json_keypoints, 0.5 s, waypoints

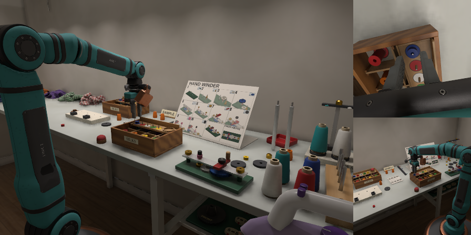R 497 275 916, 0 0 -100, 93 36 0, 28. Base. Camera 62 -814 1220, 51 82 -26, 85 -53 -1
{"arm": {"points": [496.7, 275.8, 1036.2, 474.2, 266.6, 916.2, 519.2, 284.0, 916.1]}, "base": [0.0, 0.0, 0.000]}

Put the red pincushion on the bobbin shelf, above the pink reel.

{"arm": {"points": [404.2, 284.9, 1073.1, 364.7, 270.5, 953.1, 443.5, 300.3, 953.2]}, "base": [0.0, -0.2, 0.000]}
